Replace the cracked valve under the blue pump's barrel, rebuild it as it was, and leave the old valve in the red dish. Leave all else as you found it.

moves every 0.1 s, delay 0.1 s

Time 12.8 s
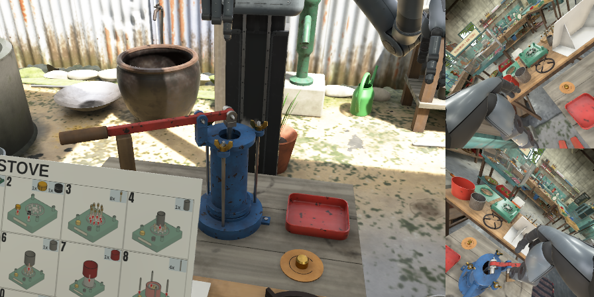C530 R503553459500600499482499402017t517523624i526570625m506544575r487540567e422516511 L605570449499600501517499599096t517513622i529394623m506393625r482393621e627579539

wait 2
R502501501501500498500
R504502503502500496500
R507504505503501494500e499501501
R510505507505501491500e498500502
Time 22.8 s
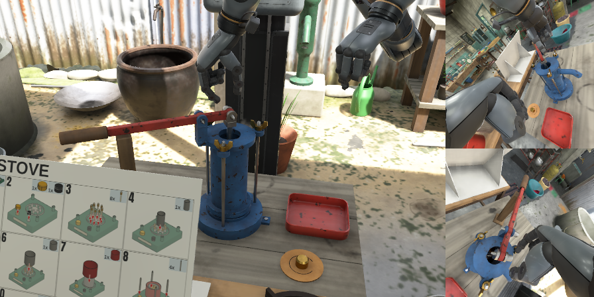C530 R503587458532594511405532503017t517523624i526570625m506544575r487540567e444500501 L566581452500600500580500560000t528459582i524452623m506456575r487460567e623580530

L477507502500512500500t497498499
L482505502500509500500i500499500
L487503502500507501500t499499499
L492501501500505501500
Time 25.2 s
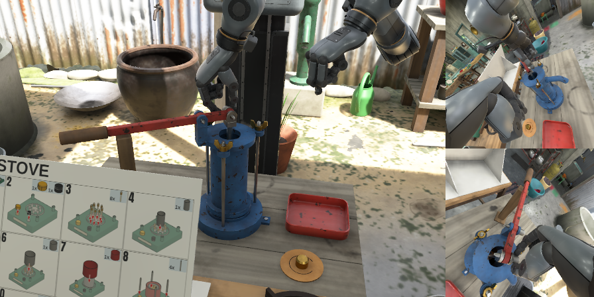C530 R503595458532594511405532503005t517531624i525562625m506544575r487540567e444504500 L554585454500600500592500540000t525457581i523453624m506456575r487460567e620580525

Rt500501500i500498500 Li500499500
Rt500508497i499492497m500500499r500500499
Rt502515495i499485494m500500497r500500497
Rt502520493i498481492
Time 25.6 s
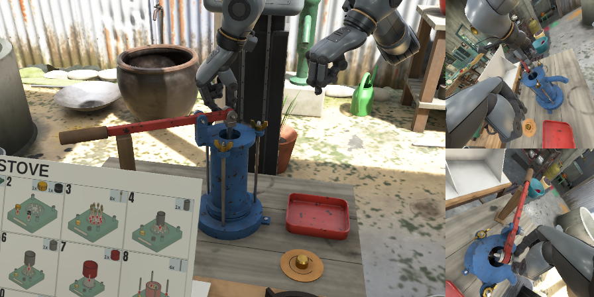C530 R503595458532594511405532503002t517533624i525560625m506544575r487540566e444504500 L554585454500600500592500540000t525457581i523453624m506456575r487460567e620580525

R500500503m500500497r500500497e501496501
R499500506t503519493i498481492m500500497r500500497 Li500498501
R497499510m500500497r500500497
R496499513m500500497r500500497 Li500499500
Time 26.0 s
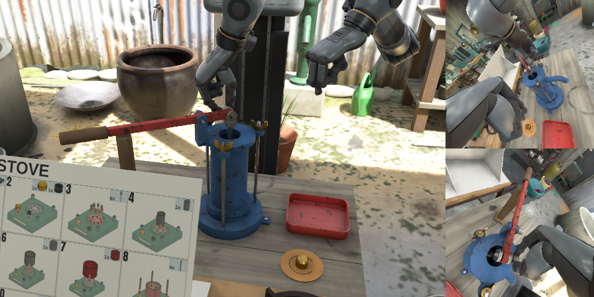C530 R502595460532594511405532503000t516535623i525560625m506544570r487540562e444503500 L554585453500600500592500540000t525457581i524453624m506456575r487460567e620580525

R494500516
R494500518m500500497r500501497
R494499518
R492499518t504518494m500500497r500501498 Li500498501
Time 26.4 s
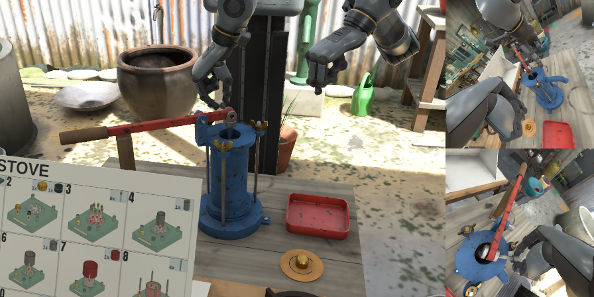C530 R500595467533594510405532503000t515535623i525560625m506544567r487541559e440501502 L554585454500600500592500540000t525457581i523453624m506456575r487460567e620580524

R482501513500499501500
R471502509500498502500 Li500499500
R461502508499498502500t506518494m500501498r500501499
R454503508499498502500e472493522
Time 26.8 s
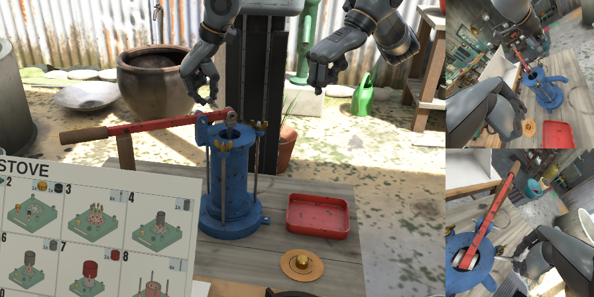C530 R491596472531595510405531501000t515535623i525560625m506544565r487542557e434500506 L554585454500600500592500540000t525457581i523453624m506456575r487460567e620580525

R450504509499497503500e471493525
R451505510498496503500e472496527
R453510510498496504500 Li500498501
R455516509498496504500
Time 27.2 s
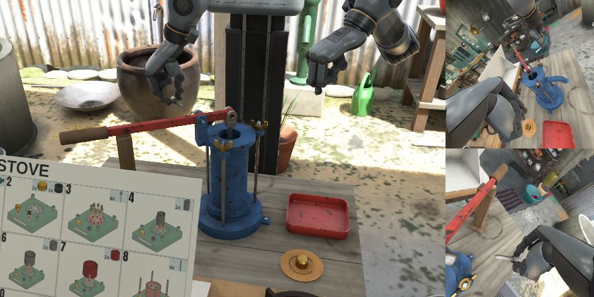C530 R469598476527596509404527495001t515535623i525560625m506545563r486542556e421497517 L554585454500600500592500540000t525457581i523453624m506456575r487460567e620580525

R461527508498495505500 Li500499500
R468536506497494506500
R479543503496494506500e491535499
R489547502496494506500e494547495
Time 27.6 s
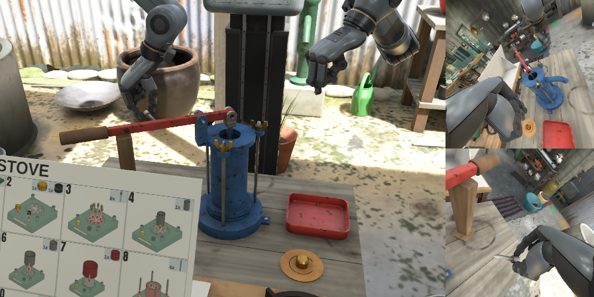C530 R453611479518598508403519487001t516535623i525560625m506545563r486542556e413502524 L554585454500600500592500540000t525457581i523453624m506456575r487460567e620580525

R496550501496494506500e500549491 Li500498501
R500551499496494506500e504550491 Le500499500
R503551499496494505500e505555496 Li500499500
R504552500496494505500e508554498
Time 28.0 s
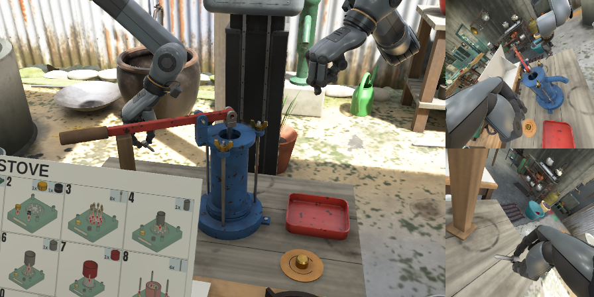C530 R451633479509600505403509477001t516535623i525560625m506545563r486542556e412523521 L554585454500600500592500540000t525457581i524452624m506456575r487460567e620580524

R503549499496495505500t506518493e510550501
R503546499496495505500e511548505
R503540499e510541507
R502533500498498502500 Li500498501
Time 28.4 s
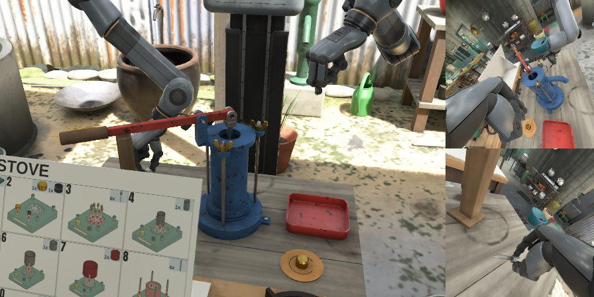C530 R451654479501600501405501469001t516535623i525560625m506545563r486542556e416545521 L554585454500600500592500540000t525457581i523453624m506456575r487460567e620580525

R501524500
R501517500 Li500499500
R501509499
hold
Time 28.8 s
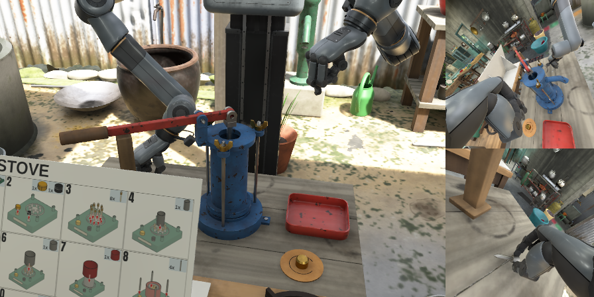C530 R452663479499600500405499468001t516535623i525560625m506545563r486542556e420554522 L554585454500600500592500540000t525457581i523453624m506456575r487460567e620580524

hold
Li500498501
hold
R500502500 Li500499500
R500504500
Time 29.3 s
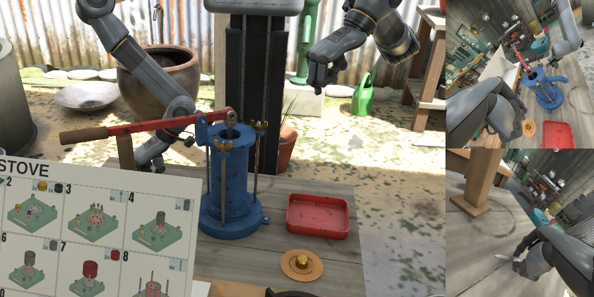C530 R452663479500600500405500468001t516535623i525560625m506545563r486542556e420555522 L554585454500600500592500540000t525457581i524452624m506456575r487460567e620580524

R500504501
R500504500
R500504500
R500504500e500505504 Li500498501
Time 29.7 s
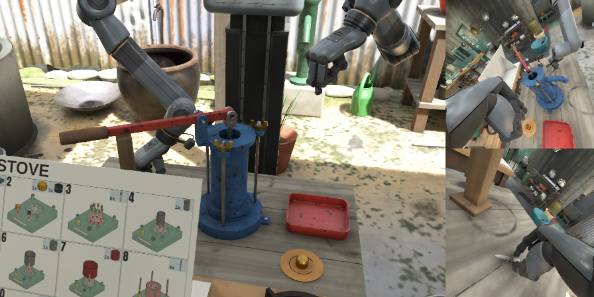C530 R452665479500600500405500468001t516535623i525560625m506545563r486542556e421556522 L554585454500600500592500540000t525457581i523453624m506456575r487460567e620580524

R500500500e500500500
Li500499500
Rt506519494i498480492
hold
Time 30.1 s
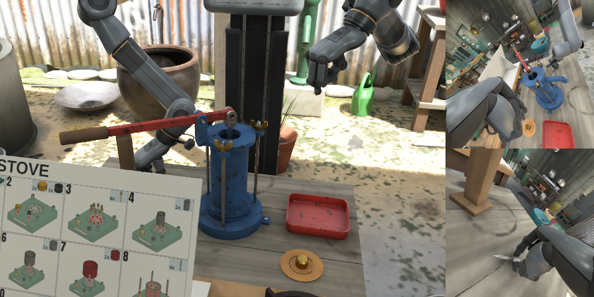C530 R452665479499600500405499468001t516534623i525559625m506545563r486542556e421556522 L554585454500600500592500540000t525457581i524452624m506456575r487460567e620580525

hold
hold
R500500500t504513496i499487495 Li500498501
R500499500t501503499i500497499
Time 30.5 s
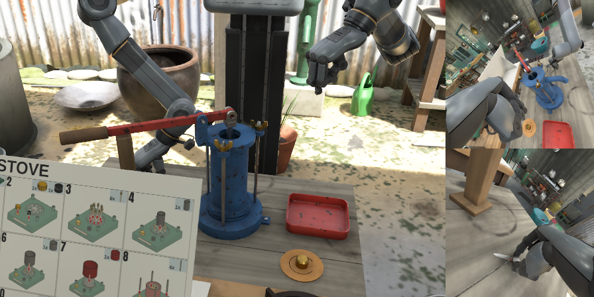C530 R452665479499600500405499468001t517534624i525559625m506545563r486542556e421556522 L554585454500600500592500540000t525457581i523453624m506456575r487460567e620580524

Rt500499500i500501500 Li500499500
Rt500499500i500501500
Rt500498500i500501500
R500497500t500498500i500502500
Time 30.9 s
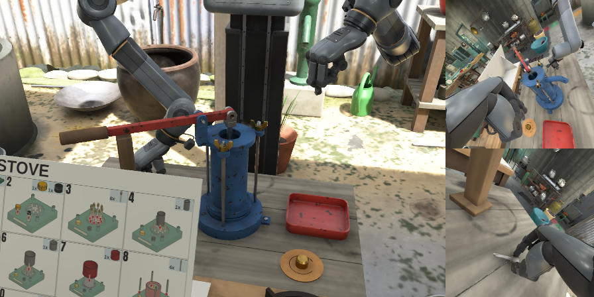C530 R452665479500600500405500468005t517532624i525561625m506545563r486542556e421556522 L554585454500600500592500540000t525457581i523453624m506456575r487460567e620580524

R500486501t500493500i501507500m500499503r500499502 Li500498501
R501473502501501499500t500491500i501508500m500500506r500499505
R502462506501502498500t500493500m500500506r500500506 Li500499500
R504454510502503497500m500500506r500499506e481471506
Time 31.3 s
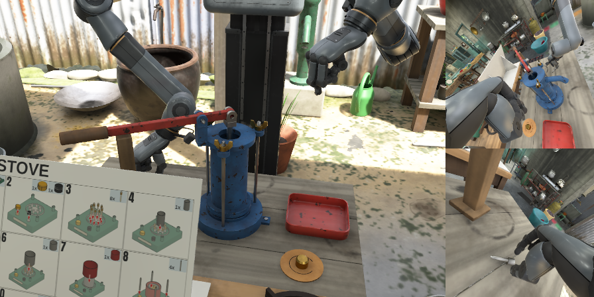C530 R452659479500600500405500469013t517526624i525567625m506544566r487541559e418552523 L554585454500600500592500540000t525457581i524452624m506456575r487460567e620580524

R505451513503504496500m500500505r500499505e482469507
R505451514503505496500m500499504e483470510
R505450514503505496500m500499503r500500502e484472513
R507450512503505495500r500500501e487472512 Li500498501
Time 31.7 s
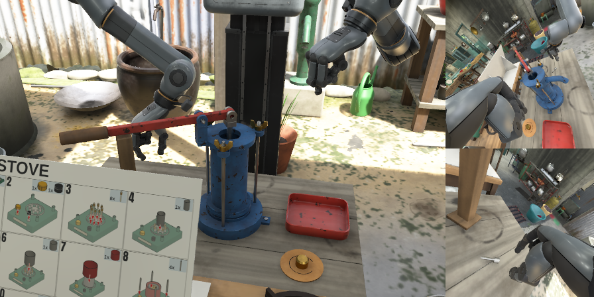C530 R454638484506600503404506474018t517522624i526570625m506544573r487541565e410540527 L554585454500600500592500540000t525457581i523453624m506456575r487460567e620580524

R510450507503505495500m500500501e491473508
R513451501503505495500e495476504 Li500499500
R517454493504506495500e501477495
R521458484504506495500e506482488
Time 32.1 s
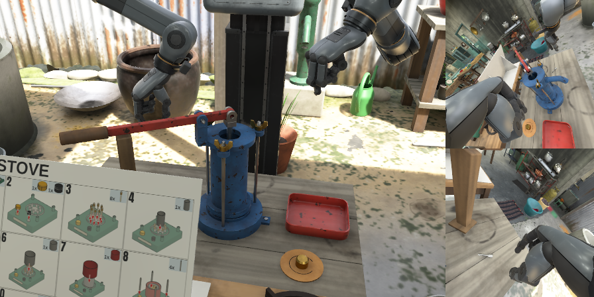C530 R458617488514599505403514482018t517522624i526570625m506544575r487541566e406528531 L554585454500600500592500540000t525457581i524452624m506456575r487460567e620580525

R525463475504505495500e512488480
R527469469504505495500e516492475 Li500498501
R528475465503505496500e521496472
R528478462502505496500e523499471 Li500499500
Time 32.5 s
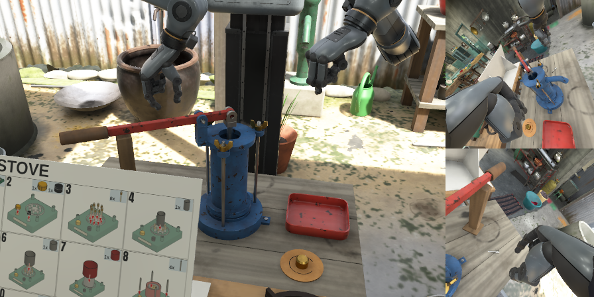C530 R469601478522597509403523491018t517522624i526570625m506544575r487541566e410522524 L554585454500600500592500540000t525457581i523453624m506456575r487460567e620580525

R528480462502504496500e525497473
R526483464502504496500
R522486469501504496500
R518487475501503497500
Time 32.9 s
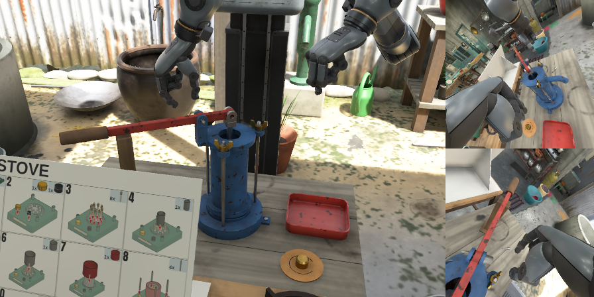C530 R481592462528595511404529498018t517522624i526570625m506544575r487541566e421521512 L554585454500600500592500540000t525457581i523453624m506456575r487460567e620580525

R514490481501502498500 Li500498501
R510493487
R505497494500501499500 Li500499500
R501499498
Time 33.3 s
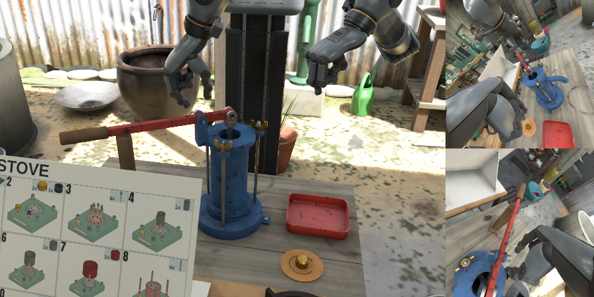C530 R487587453532594511405532502018t517522624i526570625m506544575r487541566e428521506 L554585454500600500592500540000t525457581i524452624m506456575r487460567e620580525

hold
hold
Li500498501
hold
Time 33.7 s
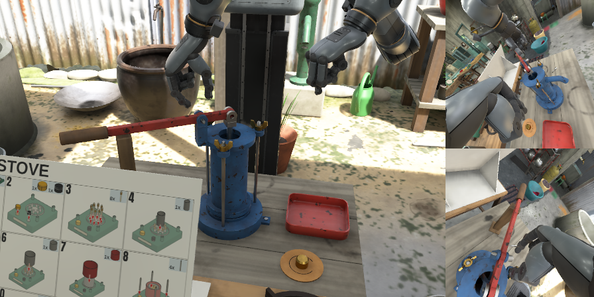C530 R487587453532594511405532503018t517522624i526570625m506544575r487541566e429521506 L554585454500600500592500540000t525457581i523453624m506456575r487460567e620580525

R500502500 Li500499500
R499510501
R499518501
R499519501
R499515500
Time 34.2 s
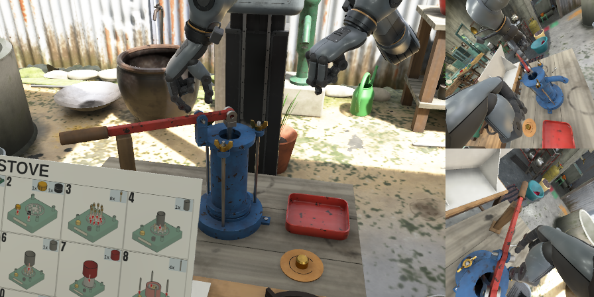C530 R487591453532594511405532503018t517522624i526570625m506544575r487541566e429523506 L554585454500600500592500540000t525457581i523453624m506456575r487460567e620580525

R499508500 Li500498501
hold
Li500499500
R500500501
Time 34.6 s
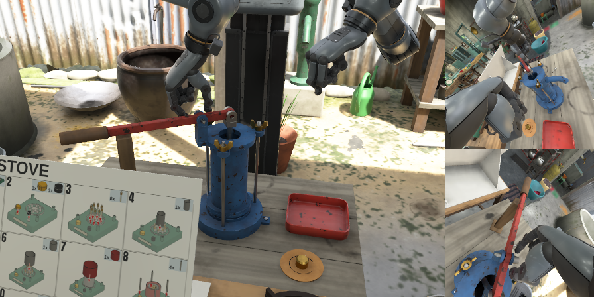C530 R487595453532594511405532503018t517522624i526570625m506544575r487541566e429525506 L554585454500600500592500540000t525457581i524452624m506456575r487460567e620580525

Rt500504500i500496500
R500500500t500506500i499494500
Rt500506500i500494500
Rt500505500i499493500 Li500498501
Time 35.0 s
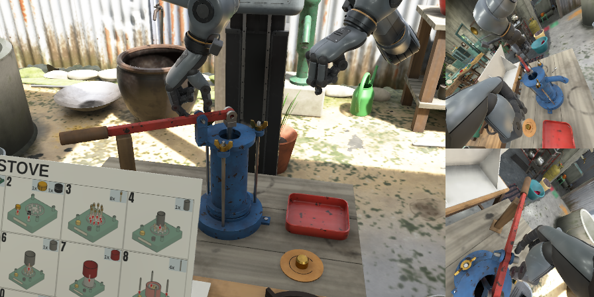C530 R487595453532594511405532503013t517525624i525567625m506544575r487541566e429525506 L554585454500600500592500540000t525457581i523453624m506456575r487460567e620580525

Rt500505500i500493500
Rt500505500i500493500 Li500499500
Rt500505500i499493500
Rt500504499i499493498
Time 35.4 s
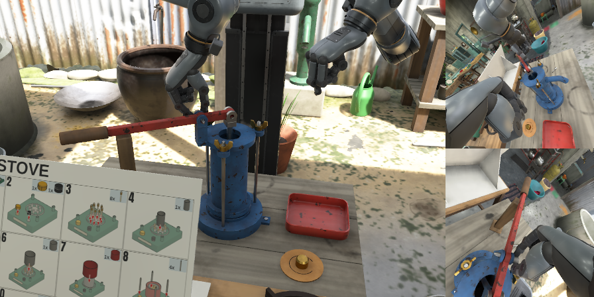C530 R487595453532594511405532503004t517531624i525560626m506544575r487541566e429525506 L554585454500600500592500540000t525457581i524452624m506456575r487460567e620580525

Rt501512496i499487494m500500497r500500498
Rt502519493i498481490r500500497 Li500498501
Rt503520493i499480491m500500497r500500497
R499500503t503520493i498479491m500500497r500500497 Li500499500
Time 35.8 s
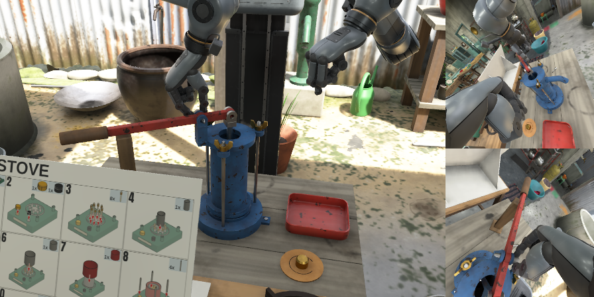C530 R487595453532594511405532503001t516533623i524558625m506544573r487541565e429525506 L554585454500600500592500540000t525457581i523453624m506456575r487460567e620580525

R498500506m500500497r500500497
R497499510t504519494m500500497r500500497
R496499513m500500497r500500497
R495499516
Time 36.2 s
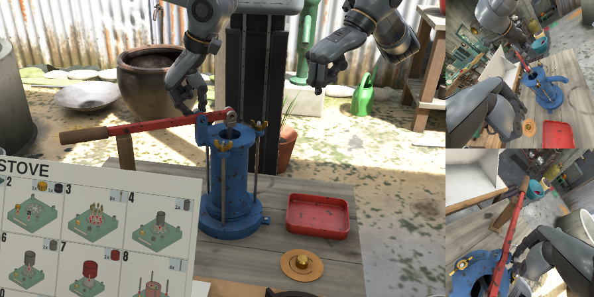C530 R486595455532594511405532503001t515533623i524558625m506544569r487541561e427525507 L554585453500600500592500540000t525457581i523453624m506456575r487460567e620580525

R494500518m500500497r500501497 Li500498501
R494500519
R493501518500499500500e489495509 Li500499500
R488508517499497502500t505519493m500501498r500501499
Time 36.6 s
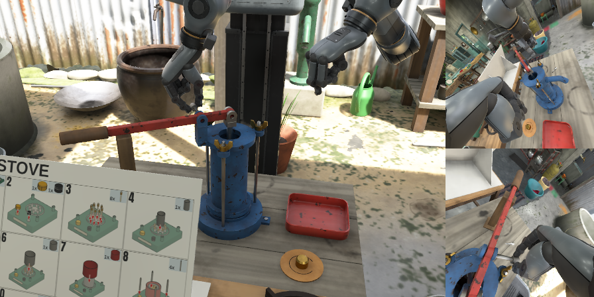C530 R484595462532594511405532503001t515533623i524557625m506544566r487541557e422525511 L554585454500600500592500540000t525457581i524452624m506456575r487460567e620580525

R482518517497495505500
R476526519496493507500
R472531520496491508500 Li500498501
R471537516496491508500
